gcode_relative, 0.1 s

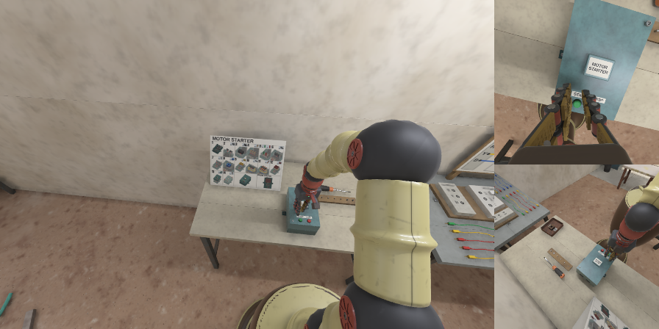R 491 -91 153, 0 0 -100, 12 -99 0, 17. Base. Camera 56 186 972, 66 -4 -75, -6 -100 0

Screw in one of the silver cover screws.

G91 G1 X-5.7 Y4.5 Z-0.2 A-0.4 B0.1 C12.4 S17.4
